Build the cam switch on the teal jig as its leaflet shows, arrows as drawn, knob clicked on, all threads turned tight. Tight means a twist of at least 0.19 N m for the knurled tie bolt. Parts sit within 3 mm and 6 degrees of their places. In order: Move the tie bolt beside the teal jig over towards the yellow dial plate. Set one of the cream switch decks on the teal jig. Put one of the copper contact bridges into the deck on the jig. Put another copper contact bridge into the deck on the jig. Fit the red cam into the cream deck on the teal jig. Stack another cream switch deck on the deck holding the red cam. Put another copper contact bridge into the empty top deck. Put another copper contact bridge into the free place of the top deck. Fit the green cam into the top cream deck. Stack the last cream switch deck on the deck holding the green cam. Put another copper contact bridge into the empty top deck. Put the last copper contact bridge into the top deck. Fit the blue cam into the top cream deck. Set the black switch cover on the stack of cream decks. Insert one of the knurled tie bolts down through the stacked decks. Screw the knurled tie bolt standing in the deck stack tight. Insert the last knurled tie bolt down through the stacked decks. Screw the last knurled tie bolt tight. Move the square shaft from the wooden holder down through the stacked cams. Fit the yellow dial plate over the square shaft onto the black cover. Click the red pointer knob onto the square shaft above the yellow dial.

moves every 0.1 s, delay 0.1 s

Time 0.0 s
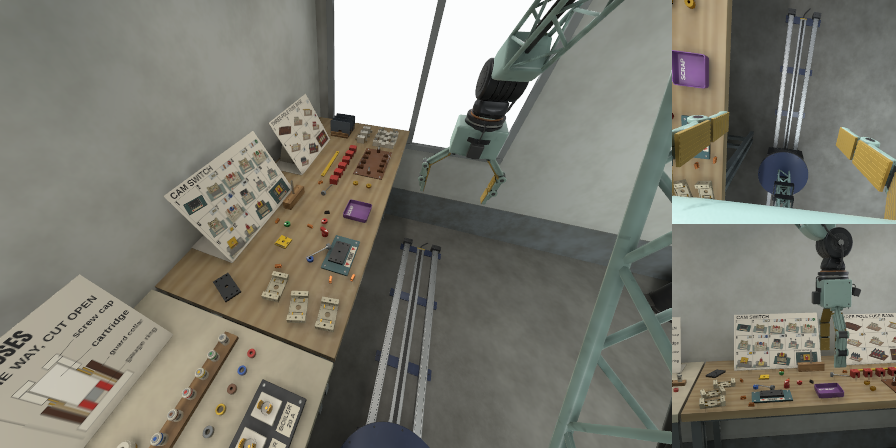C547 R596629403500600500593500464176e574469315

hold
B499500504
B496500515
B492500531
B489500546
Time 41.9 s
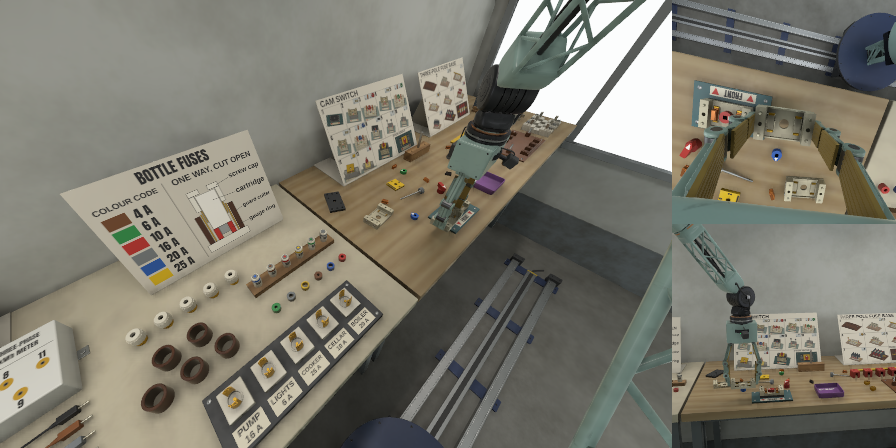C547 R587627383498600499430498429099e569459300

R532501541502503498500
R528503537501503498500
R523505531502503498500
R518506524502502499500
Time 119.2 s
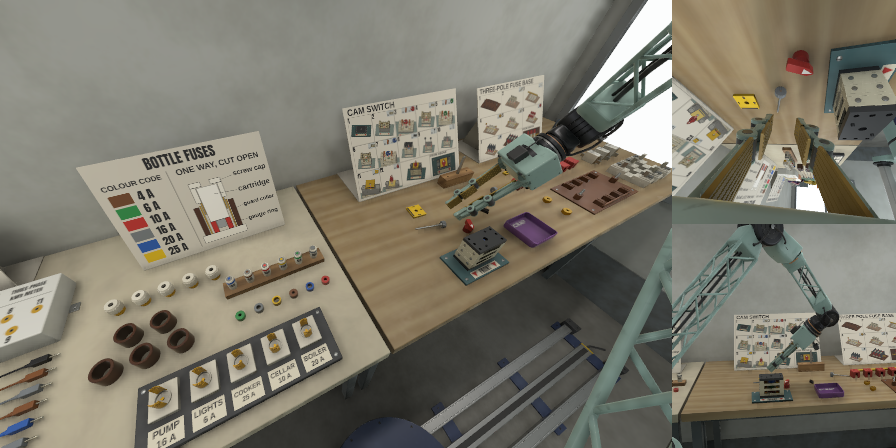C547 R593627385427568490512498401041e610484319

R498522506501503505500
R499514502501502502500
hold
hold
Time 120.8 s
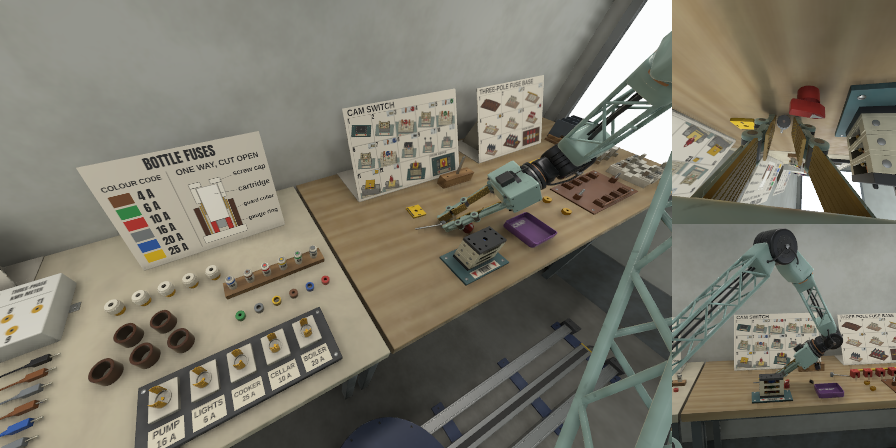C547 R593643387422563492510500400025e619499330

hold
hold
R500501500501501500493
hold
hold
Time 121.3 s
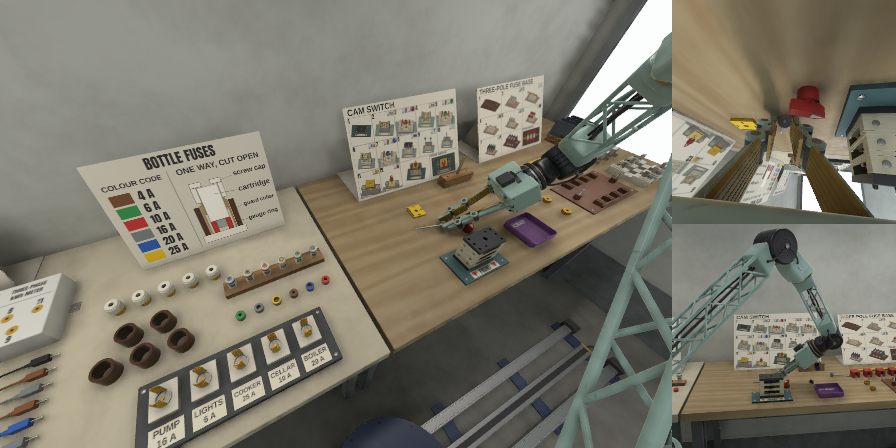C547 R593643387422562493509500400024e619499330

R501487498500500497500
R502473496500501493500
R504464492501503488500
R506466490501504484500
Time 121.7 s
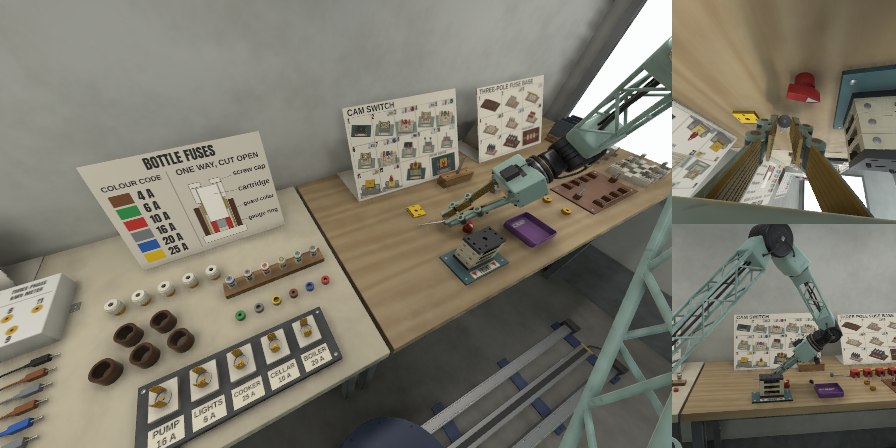C547 R593636386426567495507500400024e616494326

R507467487500504483500
R507468487500505481500
R507470487499505480500
R507471486499505479500
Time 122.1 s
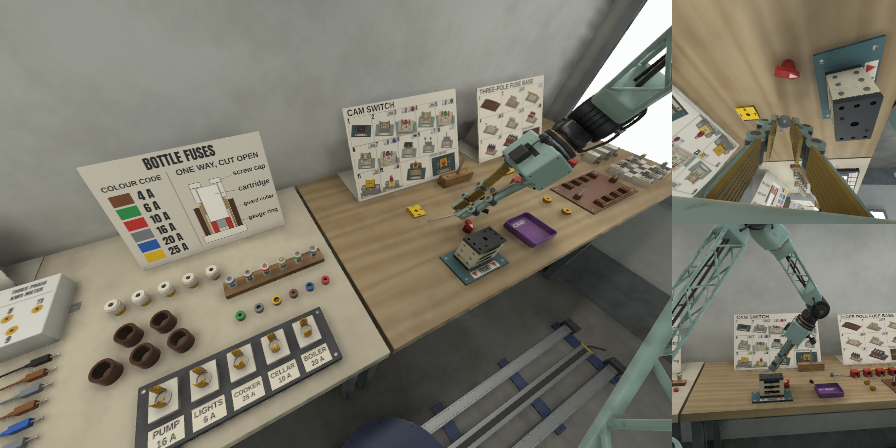C547 R596623381445583501499501400024e603473308

R508471485498506477500
R508470483497507474500
R509469482496508471500
R509471483495507471500
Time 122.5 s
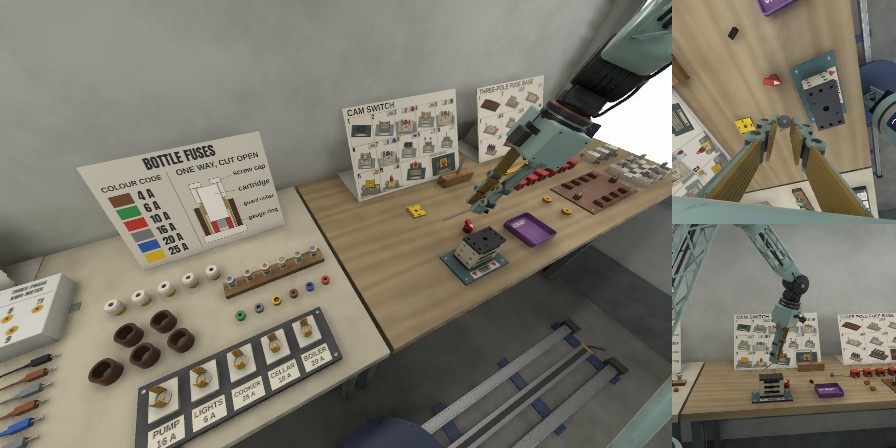C547 R600610374475597503489500401024e585457290

R509475484495507472500
R509478485494507473500
R509479484493508473500
R510481484492508472500
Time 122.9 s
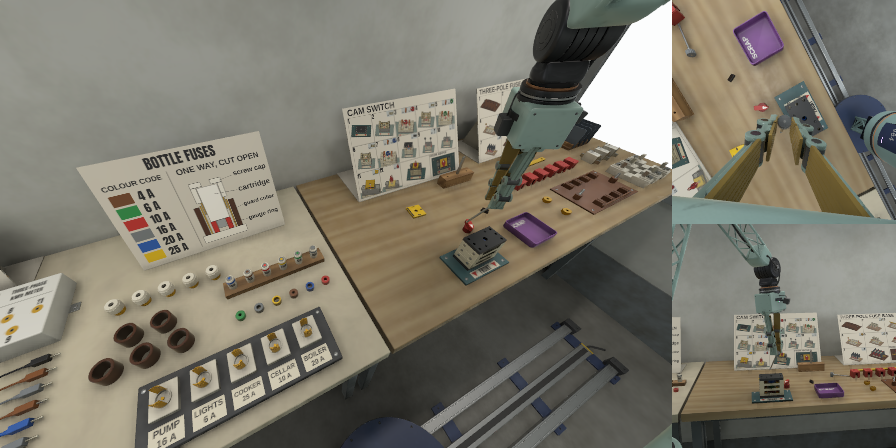C547 R603600366514599497478500402024e568448276

R510486486492508473500
R509493488492507476500
R507501492493506482500
R504508496
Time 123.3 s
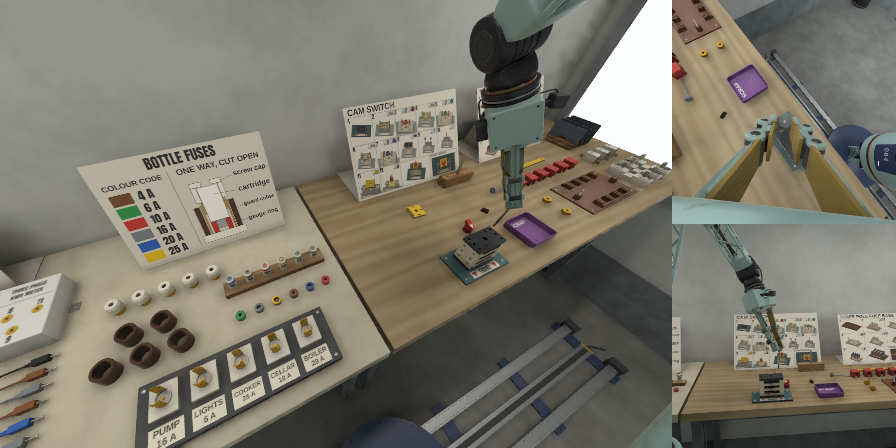C547 R607595361545588485468501405024e559448278

R501509499498501497500
R500505500
R499502500500500500500
hold
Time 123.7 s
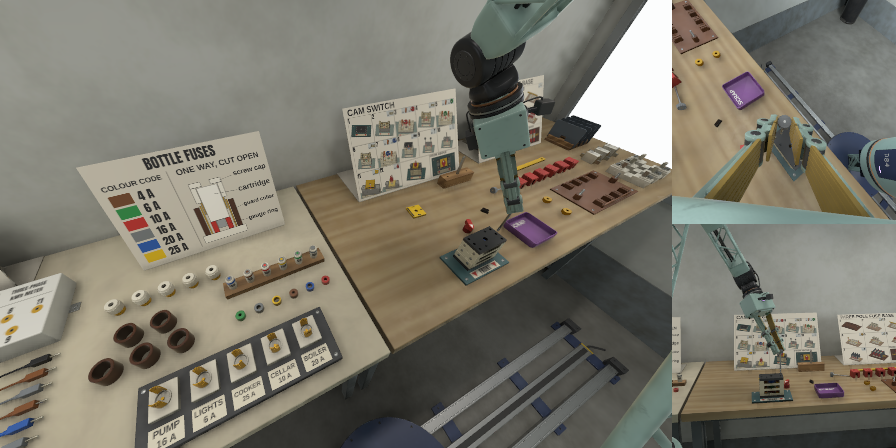C547 R608597360549585482466500406024e558451284

R500500500
R500501500
R500504500
R499506500
R499506500
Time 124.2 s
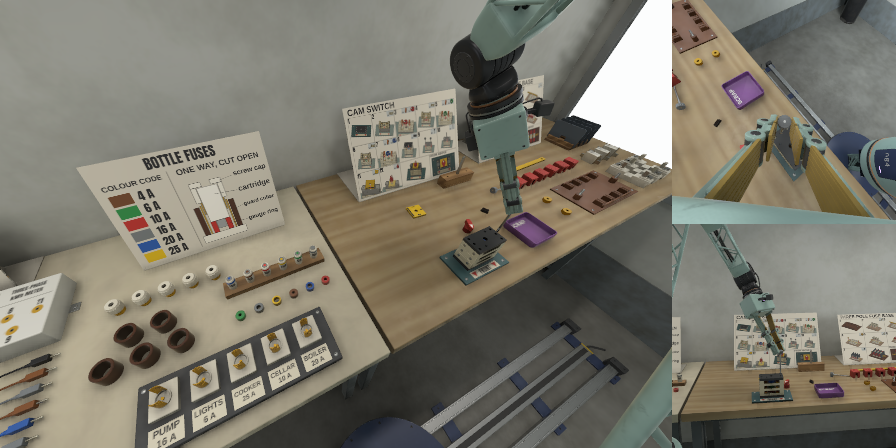C547 R607598360549585482466500406024e558451285

R500506500
R501506500
R500504500
hold
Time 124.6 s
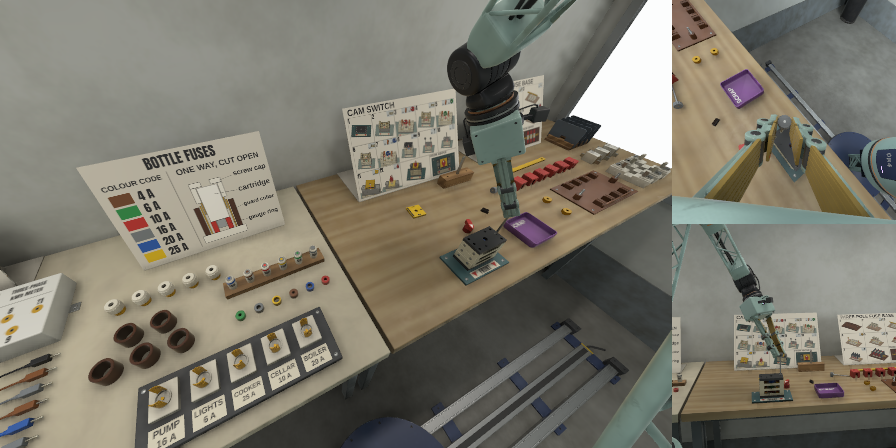C547 R607601360549585481466499406024e558452287

hold
hold
R500510501
R500521501
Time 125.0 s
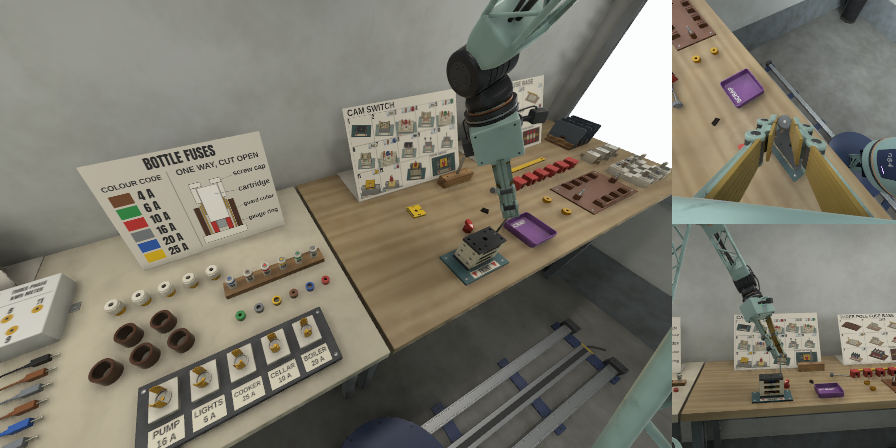C547 R607601360549585482466500406024e558452287

R500529500
R500528499
R500525500
R500522500
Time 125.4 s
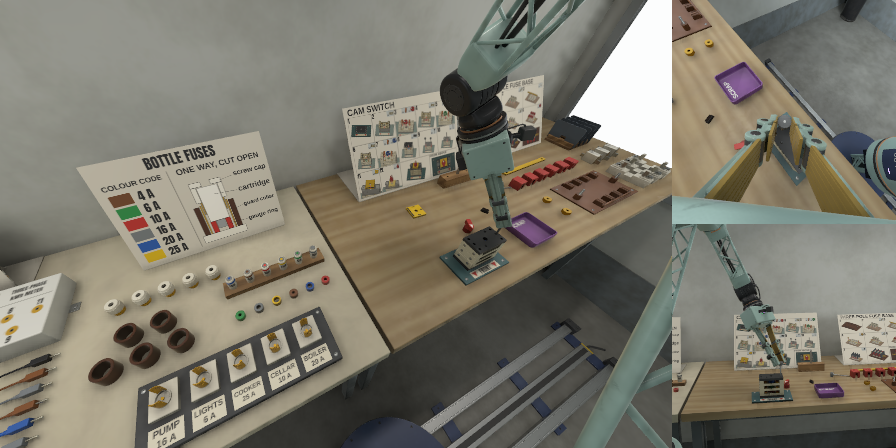C547 R607612360550585481466499406024e558455294

R500516500
R500510500
R500504500
R500501500
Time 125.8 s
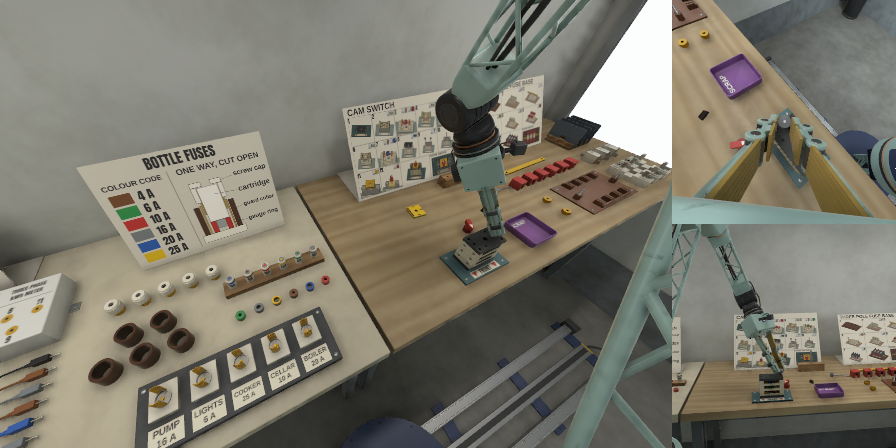C547 R607619360550585481466499406024e559458299

hold
hold
R500500500500500500510
hold
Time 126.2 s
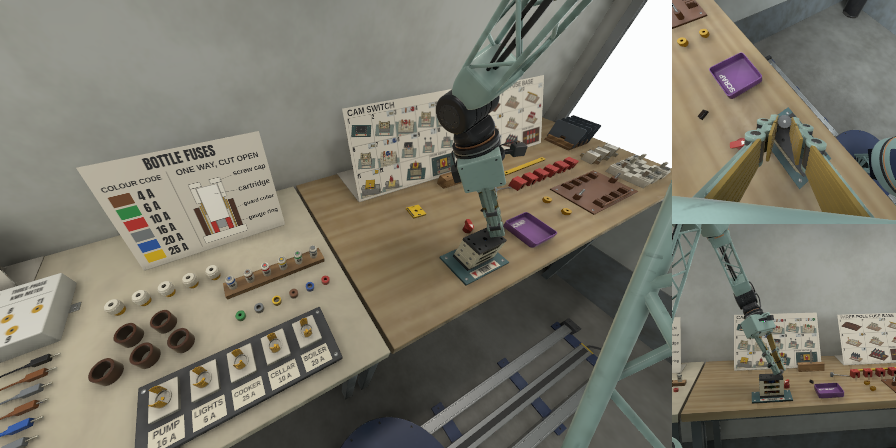C547 R607619360549585482466499406024e559458299

hold
hold
R500500500500499501500
R501499499502494507500
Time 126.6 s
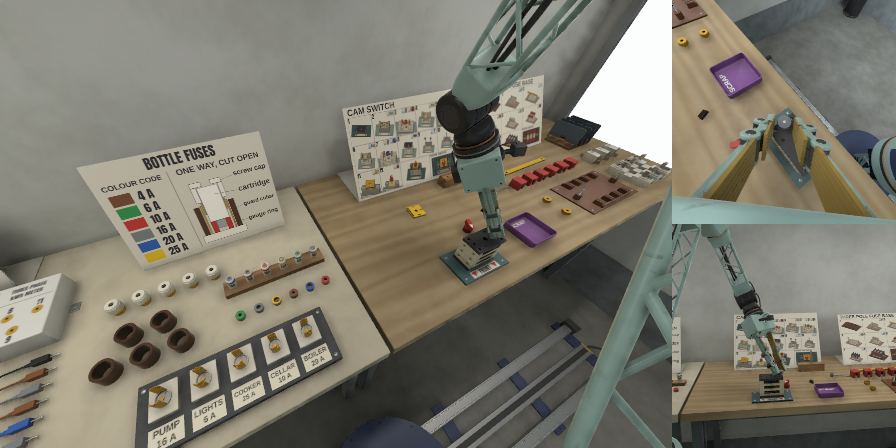C547 R607620360549585482466499406034e559458299

R503498497504488514500
R504497496504480515500
R503499498502474512500
R501499498501472510500
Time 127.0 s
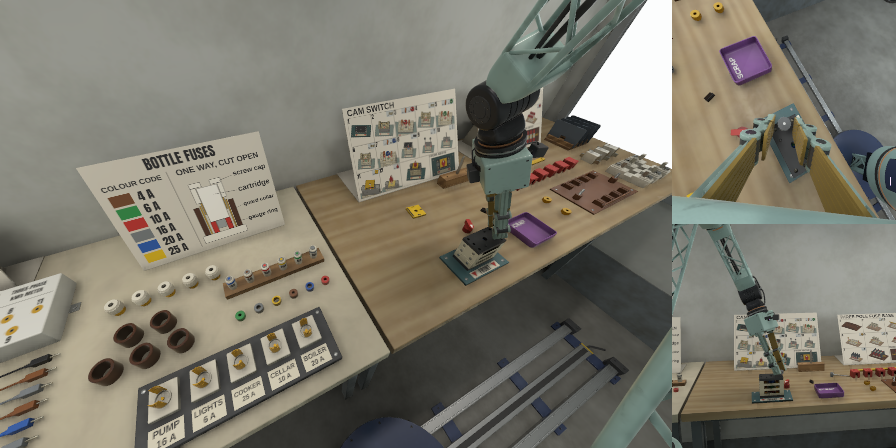C547 R608619359537593494487499401034e563453289

R502499498500473508500
R502498498500475507500
R501499499499476506500
R502499499499477506500
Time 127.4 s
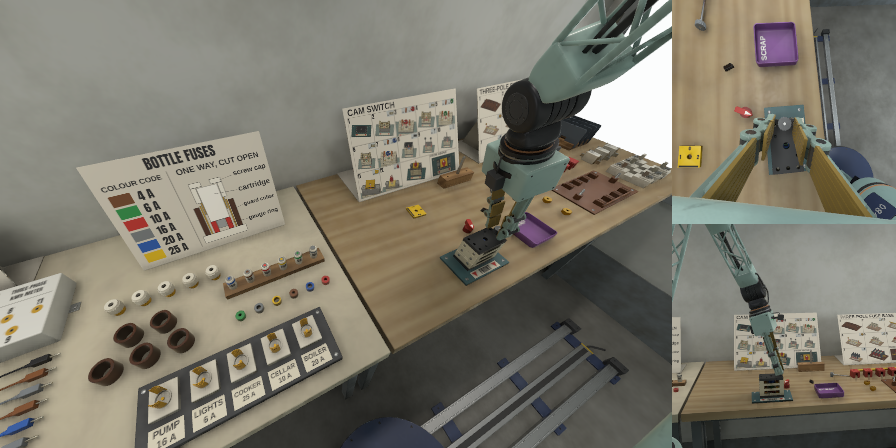C547 R609619358527596506526499403034e566449278

R502500500498477505500
R502500500497477505500
R501499500497476504500
R502500500497475504500
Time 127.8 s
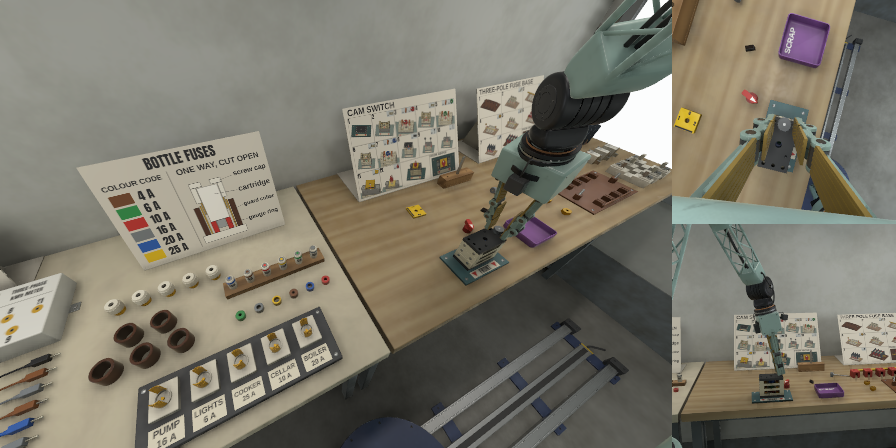C547 R610618358516598511557499418034e570448274

R502500499497475503500
R501500500497475503500
R501500500496472503500
R501500500496470503500
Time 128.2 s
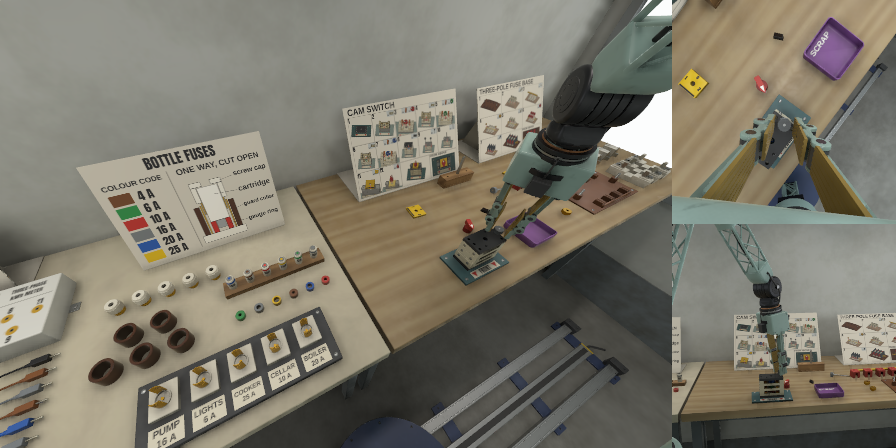C547 R610618358508599511583500444034e573448274

R501501501496468502500
R501500500496465501500
R501500501496463500500
R501500501496460500500
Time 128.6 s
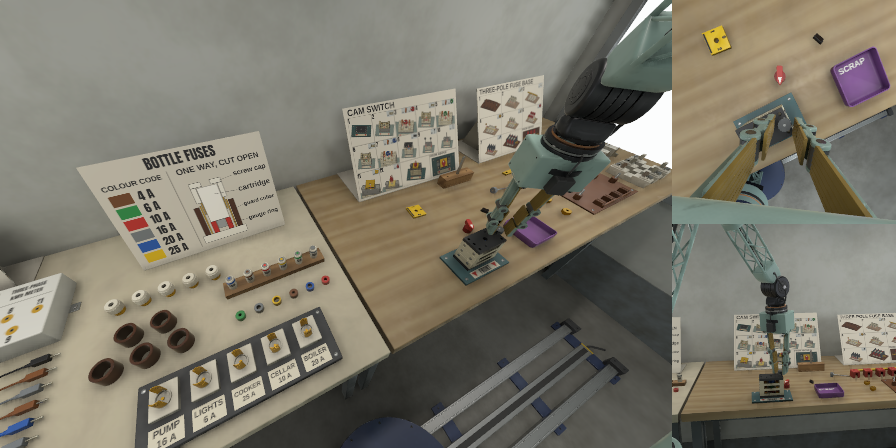C547 R611618358501600507600500490034e576449276

R500500501496458500500
R501500501497458499500
R500500501498458498500
R500500500498461499500
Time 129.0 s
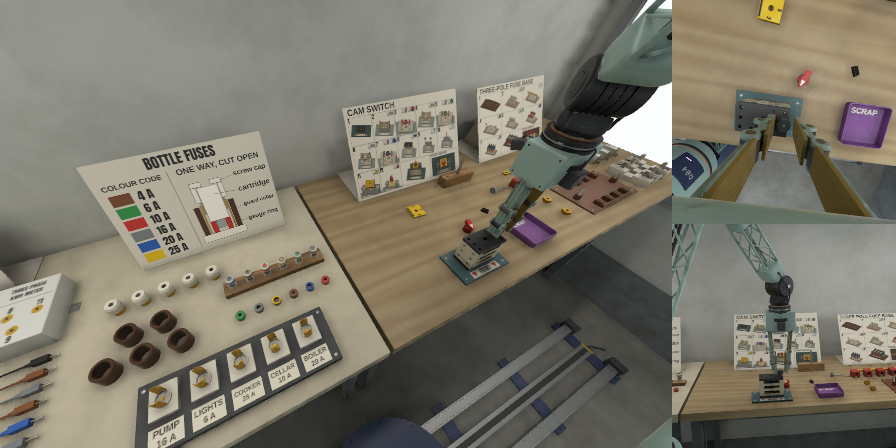C547 R611618359499600502587500549034e578451280

R500500500499464499500
R500500500500470499500
R499500500500476499500
R500500501500486500500
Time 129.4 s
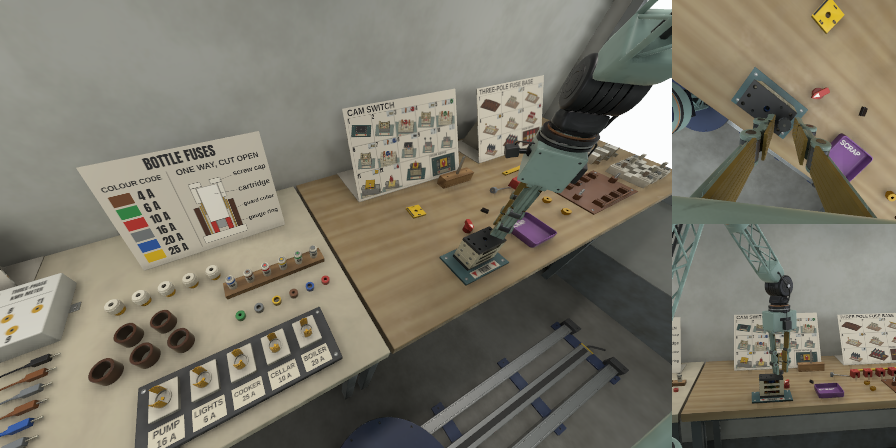C547 R611618359500600500553500585034e578451281

hold
R500500500500500500500
R500500500
R500500500500501500484
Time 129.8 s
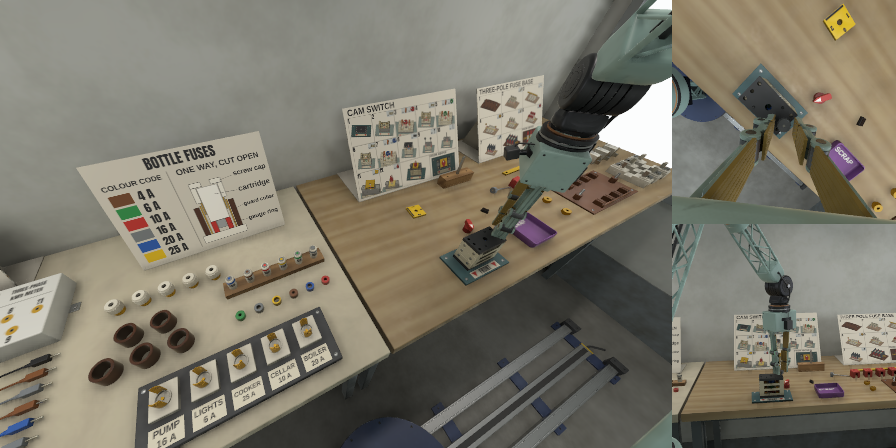C547 R611618359500600500545500589034e578451281

R500500500500503500500
R500500500500507500500
R500500500500519500500
R500500500500532500500
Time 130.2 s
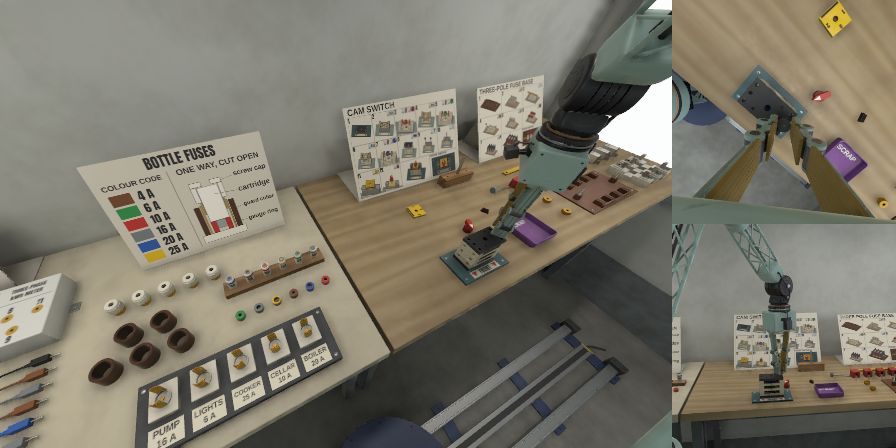C547 R611618359500600500553500585024e578451281

R500501500500540500500
R500501500500541500500
R500501500500541500490
R500502500500541500500
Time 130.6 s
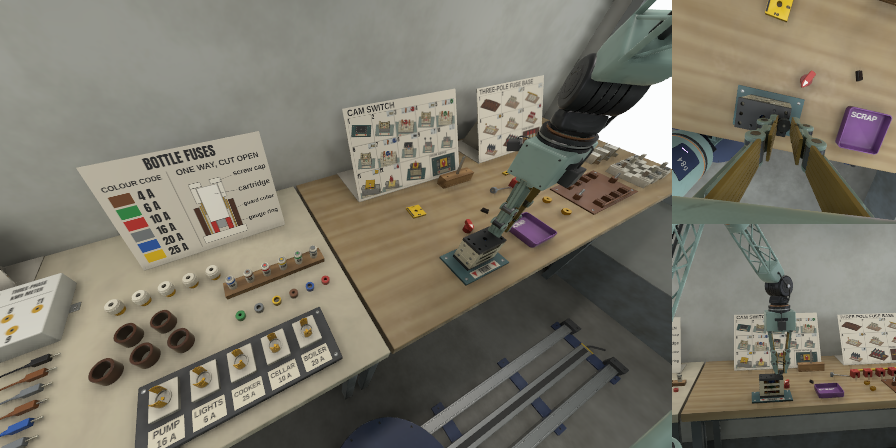C547 R611618359500600500590500543024e578451281

R500502500500541500500
R500502500500541500500
R500502500500541500500
R500502500500541500500
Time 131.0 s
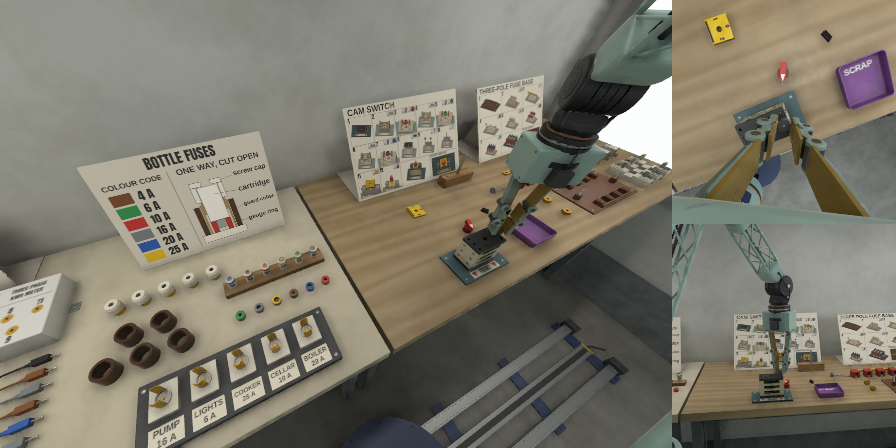C547 R611618359500600500599500483023e578452281

R500503500500541500500
R500503500500541500500
R500503500500541500500
R500503500500541500500
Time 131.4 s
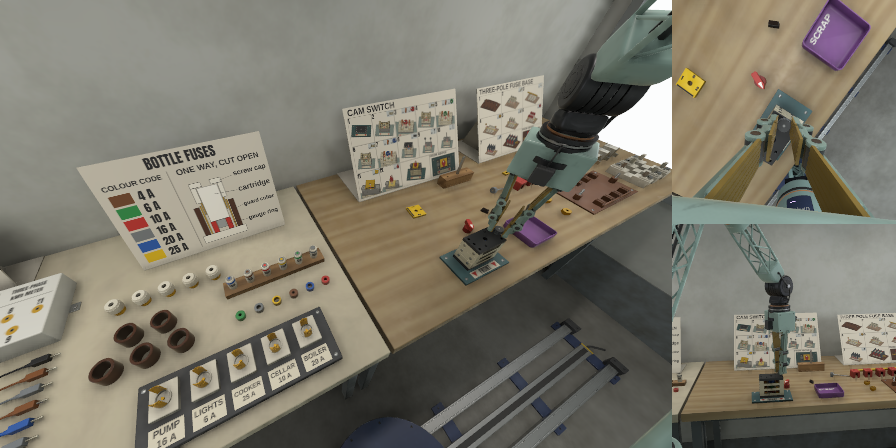C547 R611618359500600500572500430023e578452281

R500503500500542500500
R500503500500541500500
R500503500500541500500
R500503500500541500500
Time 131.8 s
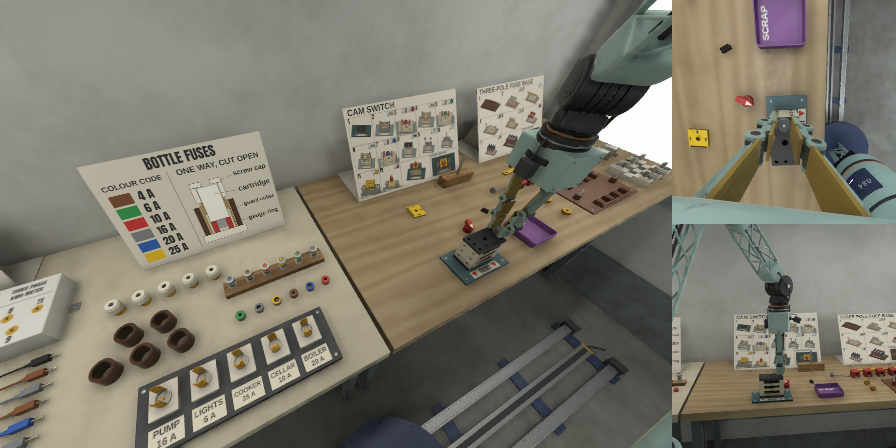C547 R611618359500600500518500402023e578452281

R500503500500541500500
R500503500500541500500
R500503500500541500500
R500503500500541500500
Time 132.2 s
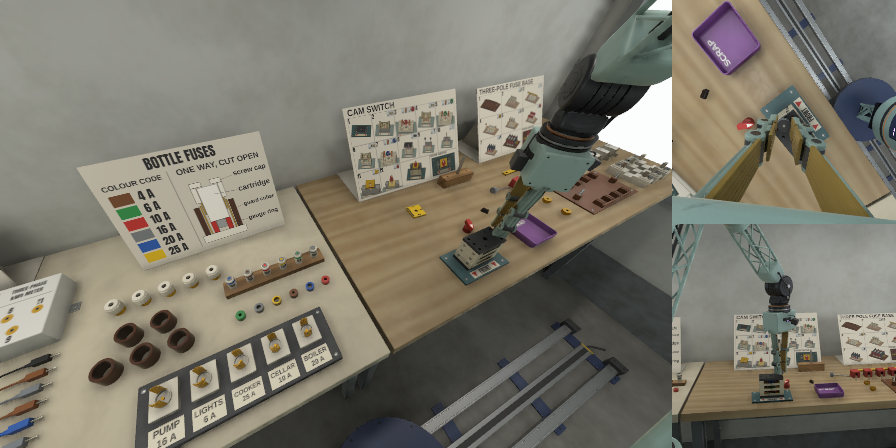C547 R611619359500600500459500409023e578452281

R500503500500541500500
R500503500500541500500
R500503500500541500500
R500503500500541500500
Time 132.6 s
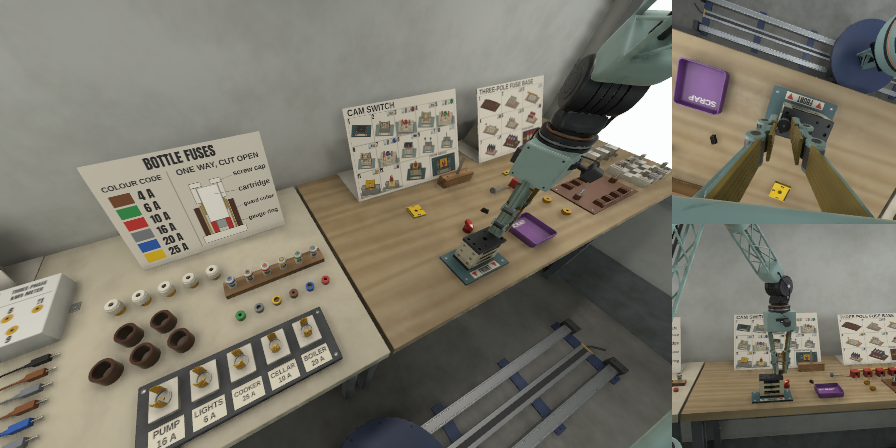C547 R611619359500600500414500449023e578452281

R500503500500541500500
R500503500500541500500
R500503500500535500500
R500503500500519500500
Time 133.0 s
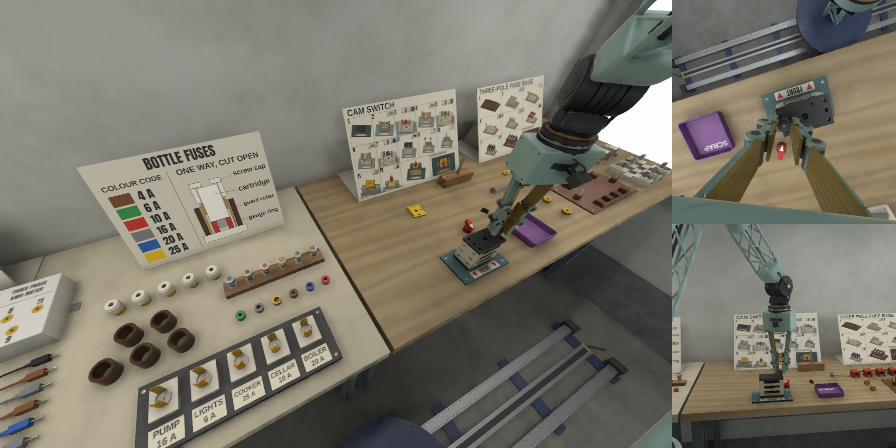C547 R611619359500600500400500506023e578452281

R500503500500506500500
hold
hold
R500500500500500500500
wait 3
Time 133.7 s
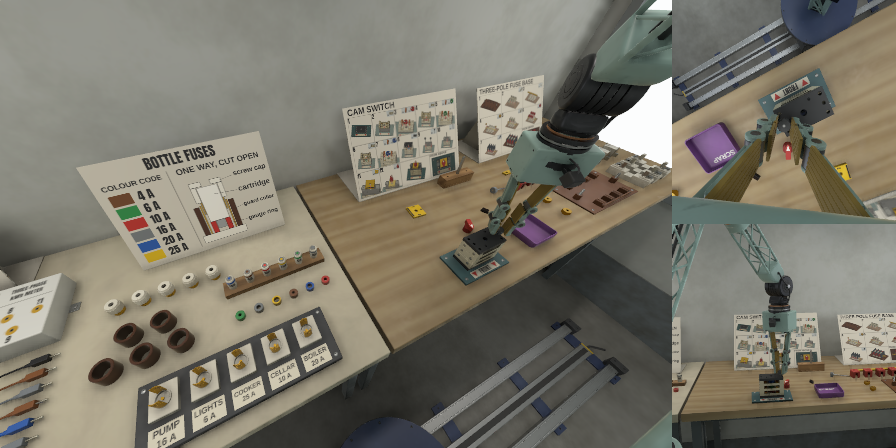C547 R611619359500600500402500518023e578452281

R500501500500497500510
R500502499500491500508
R500503499500478500500
R500502500500466500500
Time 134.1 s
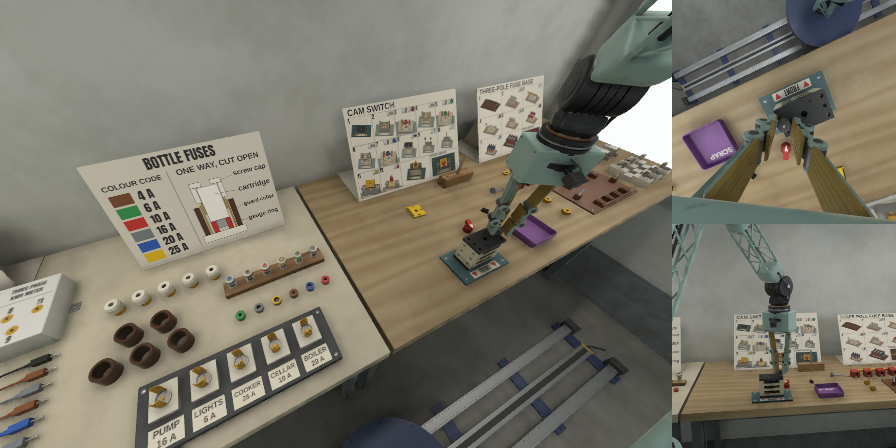C547 R611619359500600500400500508032e578452281

R500500500500460500500
R500499500500458500500
R500500500500459500500
R500500500500459500500
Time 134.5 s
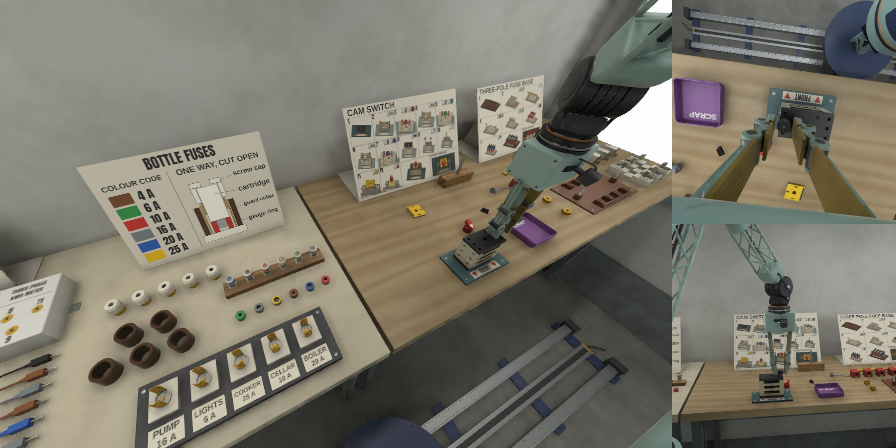C547 R611619359500600500413500452032e578452281

R500500500500459500500
R500500500500459500500
R500500500500459500500
R500500500500459500500
